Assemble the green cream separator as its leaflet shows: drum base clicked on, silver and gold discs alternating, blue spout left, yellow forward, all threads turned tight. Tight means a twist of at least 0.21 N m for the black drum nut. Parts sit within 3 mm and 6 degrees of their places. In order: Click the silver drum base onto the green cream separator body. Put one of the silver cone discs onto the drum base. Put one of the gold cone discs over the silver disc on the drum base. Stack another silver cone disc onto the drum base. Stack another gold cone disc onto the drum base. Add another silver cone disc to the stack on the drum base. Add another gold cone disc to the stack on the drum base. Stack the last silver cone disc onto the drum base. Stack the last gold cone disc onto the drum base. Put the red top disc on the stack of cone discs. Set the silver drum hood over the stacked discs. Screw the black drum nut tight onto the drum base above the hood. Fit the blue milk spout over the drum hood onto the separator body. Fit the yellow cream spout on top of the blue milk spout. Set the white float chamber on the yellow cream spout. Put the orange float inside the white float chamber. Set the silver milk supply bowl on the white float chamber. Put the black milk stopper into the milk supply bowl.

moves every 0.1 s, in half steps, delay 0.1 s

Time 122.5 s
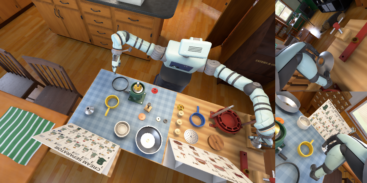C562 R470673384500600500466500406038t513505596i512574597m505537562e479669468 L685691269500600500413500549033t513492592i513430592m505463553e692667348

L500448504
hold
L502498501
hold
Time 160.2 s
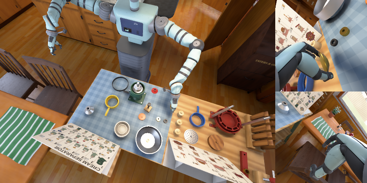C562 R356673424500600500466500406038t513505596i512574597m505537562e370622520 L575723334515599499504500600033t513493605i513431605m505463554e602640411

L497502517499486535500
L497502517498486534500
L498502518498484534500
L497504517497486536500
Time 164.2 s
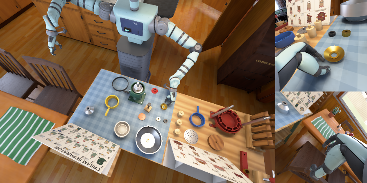C562 R356673424500600500466500406038t513505596i512574597m505537562e370622519 L569740350456586476454500589009t514476604i513446605m506463556e617665433

Lt499497499i500503499
L502494504t499500500i499500500m500500501
L504484505t498511502i499488502m500500502
L508472505t498524502i499475502m500499503
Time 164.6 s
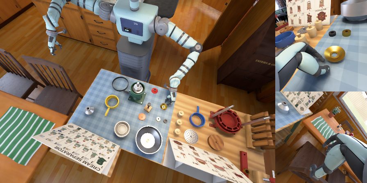C562 R356673424500600500466500406038t513505596i512574597m505537562e370622519 L570739351456587477453500589007t514475604i513448605m506463557e617665433

L514464508t499526500i499473500m500500504
L507466507502506497500i500482499m500500505
L496476502506514487500
L492484497508522479500
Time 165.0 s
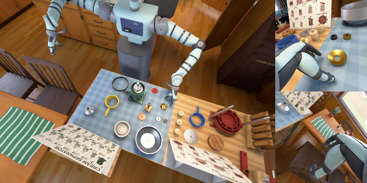C562 R357673424500600500466500406038t513505596i512574597m505537562e370622519 L571733352457588479456500590046t512501605i512420606m506463562e619658433

L490490496509526478500
L489494498509526475500
L489494498507526474500
L488494500506526475500
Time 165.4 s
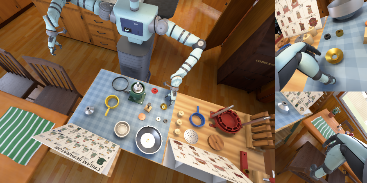C562 R356673424500600500466500406038t513505596i512574597m505537562e370622519 L570732351472596492474501597049t513503604i512419606m506463563e617654429

L488494500506526475500
L488496500504526474500
L488496500503526473500
L488496500501526472500
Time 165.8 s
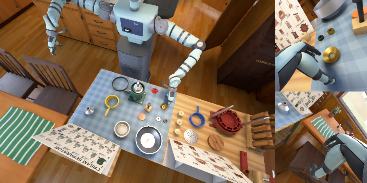C562 R356673424500600500466500406038t513505596i512574597m505537562e370622520 L568732351490599499494500600049t513503604i512419606m506463563e614653425

L488496500500528474500
L489496503497526475500
L487496501497526475500e488500485
L488498500495526473500
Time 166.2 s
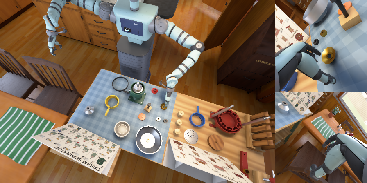C562 R356673424500600500466500406038t513505596i512574597m505537562e370622520 L566732351510599498514500599049t513503604i512419606m506463563e612653422

L490498501493526474500
L491498504492526476500
L489498503492526476500
L489498503492526476500
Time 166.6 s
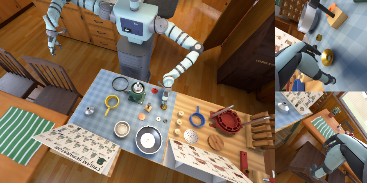C562 R356673424500600500466500406038t513505596i512574597m505537562e370621520 L564732350528595489534501594049t513503604i512419606m506463563e610654420

L491498504489526476500
L491496504487526475500
L491498504486526477500
L491500504485526479500
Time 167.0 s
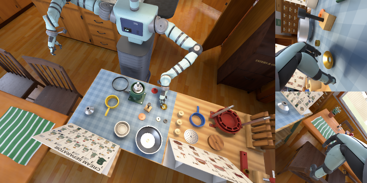C562 R356673424500600500466500406038t513505596i512574597m505537562e370621520 L562731350542587474552500585049t513503604i512419606m506463563e609656419

L492500505485526479500
L492500505484526480500
L492500505481526481500
L493500503481526481500
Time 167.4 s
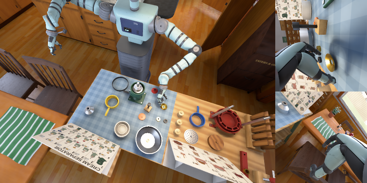C562 R356673424500600500466500406038t513505596i512574597m505537562e370621520 L560732350547576455568501573049t513503604i512419606m506463563e609658420

L493502503481526481500
L493506503482524484500
L492512505482522487500
L493512503486516492500e496514500
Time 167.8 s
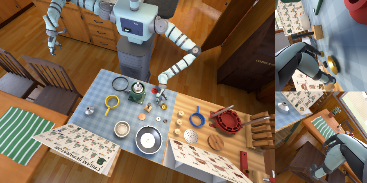C562 R356673424500600500466500406038t513505596i512574597m505537562e370621520 L558733350546562437581500559049t513503604i512419606m506463563e610661421

L499504502493508496500
L499498502
hold
hold
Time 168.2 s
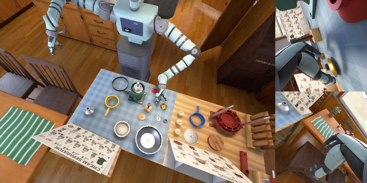C562 R356673424500600500466500406038t513505596i512574597m505537562e370621519 L558734350544557431584500554049t513503604i512419606m506463563e609663421

L511508486
L521520471
L522522469
L518518476
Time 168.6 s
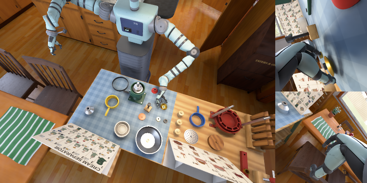C562 R356673424500600500466500406038t513505596i512574597m505537562e370621519 L560737346544558431584500554049t513503604i512419606m506463563e608664421

L512512484
L509506489
hold
L502498501
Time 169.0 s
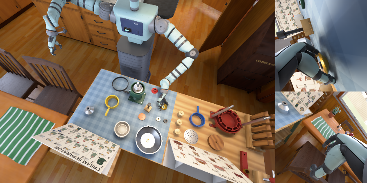C562 R356673424500600500466500406038t513505596i512574597m505537562e370621520 L563740342545558431584500554049t513503604i512419606m506463563e607666420

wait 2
Lt500497500i500501500
Lt500495500i500504500
Lt500495500
Lt500495500i500503500
Lt500495500i500503500
Lt500495500i500503500
Lt500496500i500503500
Lt500496500i500503500
Lt500496500i500503500
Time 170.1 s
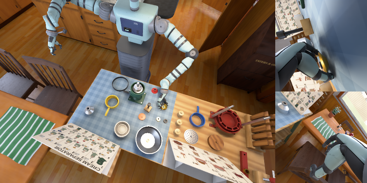C562 R356673424500600500466500406038t513505596i512574597m505537562e370621520 L563740342544558431584500554037t513494604i512426606m506463563e607666420

hold
Lt500499500m500500499
Lt501495500i501505500m500500497
hold
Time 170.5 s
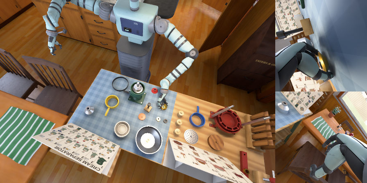C562 R356673424500600500466500406038t513505596i512574597m505537562e370621520 L563740342544558431584500554034t513492604i512427606m506463563e607666420

Lt500493500i500506500m500500497
Lt500493500i500506500m500500497
Li500506500
Lt500493499m500500497
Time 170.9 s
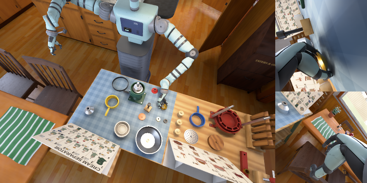C562 R356673424500600500466500406038t513505596i512574597m505537562e370621520 L563740342544558431584500554030t513489605i513430605m506463559e607666420

hold
L500490500t500493499i500506499m500500497
L500482500t500493499i500507499
L502474501t500496500i500504499
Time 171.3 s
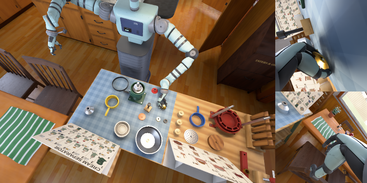C562 R356673424500600500466500406038t513505596i512574597m505537562e370621520 L563740342544558431584500554021t513483604i513435605m506463556e607666420

L501468503i500502500m500500501
L501478503i500502500m500500502
L502490501t500498500i500503500
Li500504500
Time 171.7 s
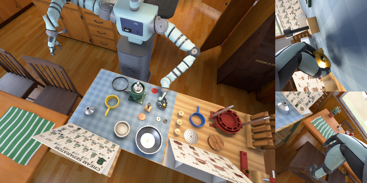C562 R356673424500600500466500406038t513505596i512574597m505537562e370621520 L563735342544558431584500554017t513480604i513437605m506464555e608663420

Lt500498500
L499496502
L501484503
L502474501502498501500
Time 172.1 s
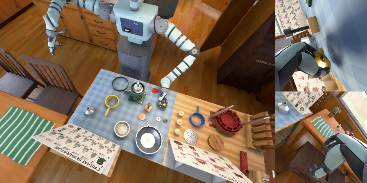C562 R356673424500600500466500406038t513505596i512574597m505537562e370621519 L563735342544558431584500554015t512479604i513437605m506464555e608662420

L503478502509490508500
L505488503517482515500
L504492500520478517500
L506494499522476518500
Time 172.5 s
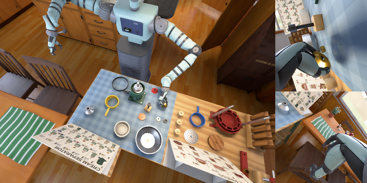C562 R356673424500600500466500406038t513505596i512574597m505537562e370621520 L563731342546564439580501560015t512478604i513437605m506464555e609659420

L504494500521476520500
L504496500519476522500
L506496499518476523500e493484489
L506496501517476525500
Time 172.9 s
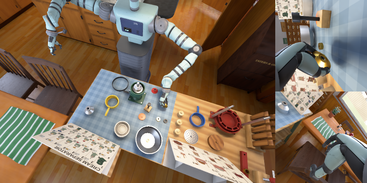C562 R356673424500600500466500406038t513505596i512574597m505537562e370621520 L564731342544579458567501574015t512478604i513437605m506464555e608656418

L506496501516476524500
L507496500516478524500
L507496500515478526500
L506496501512476526500
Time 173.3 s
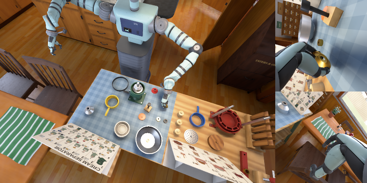C562 R356673424500600500466500406038t513505596i512574597m505537562e370622520 L565732343534591476553502585015t512478604i513437605m506464555e608653417

L506496501510476525500
L506498501509476527500
L507498500508476529500
L508498503506476528500
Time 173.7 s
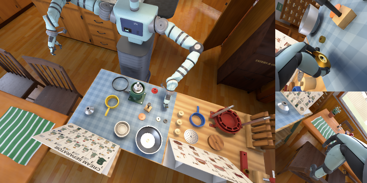C562 R356673424500600500466500406038t513505596i512574597m505537562e370622520 L566732343518598489536504593015t512478604i513437605m506464555e608652418

L510498504506478528500
L508498503504478528500
L508498503503476530500
L507498504501476529500
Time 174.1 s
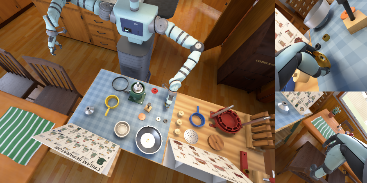C562 R356673424500600500466500406038t513505596i512574597m505537562e370622520 L567732343498600495518505598015t512478604i513437605m506464555e610652420

L507498504501476529500
L508500505498476529500
L508500505496476528500
L508500505496476528500
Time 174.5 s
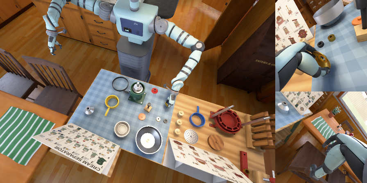C562 R356673424500600500466500406038t513505596i512574597m505537562e370622520 L567732344476597493498506600015t512478604i513437605m506464555e613653423

L507500504494476529500
L506502506492478528500
L505502508492478528500t501499500
L506500506490476527500
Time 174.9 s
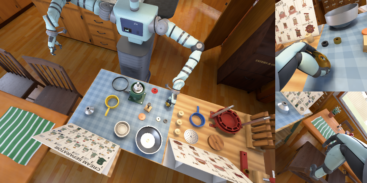C562 R356673424500600500466500406038t513505596i512574597m505537562e370622520 L568733344458589484479507597015t512478604i513437605m506464555e616659429

L506502506489476526500
L506502506486476526500t501498499i501505499
L506502506486476526500t501497499i501506499m500499500
L505502508484476525500
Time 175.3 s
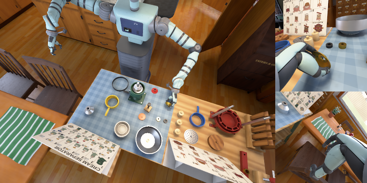C562 R356673424500600500466500406038t513505596i512574597m505537562e370622520 L569733345445578469460509591014t512478604i513437605m506464555e618671438

L503502507482476524500m500499499
L503502507482476524500
L503502507481476523500e455586552
L501504506480476521500
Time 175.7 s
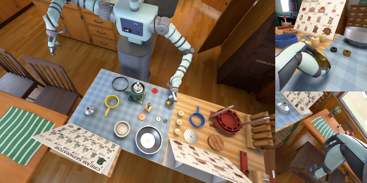C562 R357673424500600500466500406038t513505596i512574597m505537562e370622519 L570733345439562450443509581012t513476603i514439605m506463554e614690450

L501506506480476521500
L503508507481478519500
L501504506488486511500
hold
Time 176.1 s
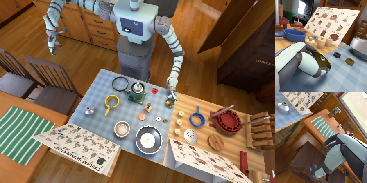C562 R356673424500600500466500406038t513505596i512574597m505537562e370621519 L571734346441544432428510569012t513476603i514439605m506463554e600707461

Lt500501501i499502500
L500496500498500499500m500500502
hold
hold
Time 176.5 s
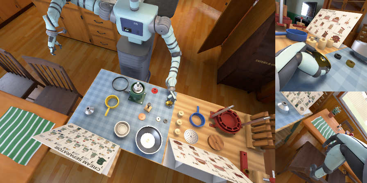C562 R356673424500600500466500406038t513505596i512574597m505537562e370621519 L571735346442542430426510567012t512476604i513439605m506463554e598709462

L501504503
L501512503
L501512503
L500506500
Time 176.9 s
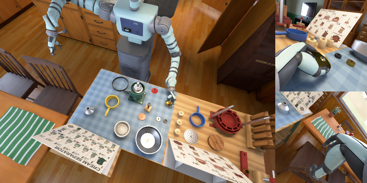C562 R356673424500600500466500406038t513505596i512574597m505537562e370621519 L571736346442542430426511567012t512476604i513438605m506464555e596710463

hold
L502498501
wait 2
L502498504t500504501i500501500
Lt501514502i500492501m499500502
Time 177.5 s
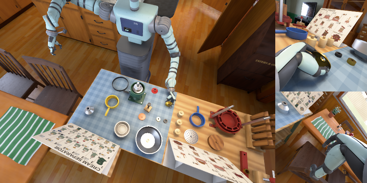C562 R356673424500600500466500406038t513505596i512574597m505537562e370621519 L571737346442542430426511567012t512476604i513438605m506464555e595711463

L504498505t501525501i500482500m499500506
L506498506t501525500i500481500m499500505
L506496506i500486499m500500506
L505496508i500494499
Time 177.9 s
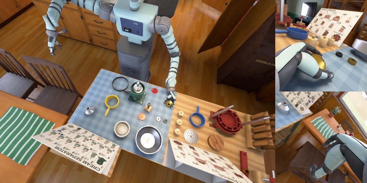C562 R356673424500600500466500406038t513505596i512574597m505537562e370621519 L571737346442542430426511567040t513496605i513423606m505464559e596711463

L506496509
L508498510
L510498511
L509498513
